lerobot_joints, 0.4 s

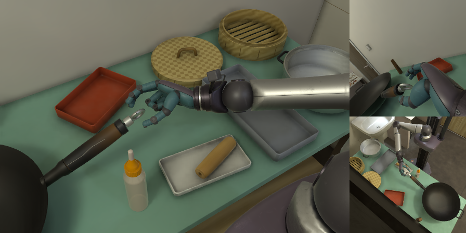R joints 74 99 66 112 18 13 -58, 512 96 1049, 0 94 -34, 99 5 14, 56, tips 15 11 124, 24 83 125, 6 81 125, -10 41 64, -22 40 57. Torso joints 839. Base. Camera 13 307 1620, 57 -36 -74, -52 -85 1
{"j1.pos": 73.9, "j2.pos": 98.8, "j3.pos": 66.1, "j4.pos": 111.5, "j5.pos": 18.4, "j6.pos": 12.7, "j7.pos": -57.6, "grip.pos": 59, "thumb_x.pos": 14.9, "thumb_y.pos": 10.9, "thumb_z.pos": 124.2, "index_x.pos": 23.6, "index_y.pos": 82.8, "index_z.pos": 125.1, "middle_x.pos": 5.8, "middle_y.pos": 81.5, "middle_z.pos": 125.0, "ring_x.pos": -9.8, "ring_y.pos": 40.6, "ring_z.pos": 63.8, "little_x.pos": -21.7, "little_y.pos": 39.5, "little_z.pos": 56.8, "t1.pos": 839.2, "forward.pos": 0.0, "left.pos": 0.0, "turn_left.pos": 0.0}

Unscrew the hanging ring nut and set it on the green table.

{"j1.pos": 59.1, "j2.pos": 67.0, "j3.pos": 55.6, "j4.pos": 116.4, "j5.pos": 45.2, "j6.pos": 5.5, "j7.pos": -23.7, "grip.pos": 58, "thumb_x.pos": 15.2, "thumb_y.pos": 11.5, "thumb_z.pos": 124.7, "index_x.pos": 23.6, "index_y.pos": 82.6, "index_z.pos": 125.1, "middle_x.pos": 5.7, "middle_y.pos": 81.1, "middle_z.pos": 125.0, "ring_x.pos": -9.8, "ring_y.pos": 40.4, "ring_z.pos": 65.1, "little_x.pos": -21.3, "little_y.pos": 39.6, "little_z.pos": 58.4, "t1.pos": 839.2, "forward.pos": 0.0, "left.pos": 0.0, "turn_left.pos": 0.0}
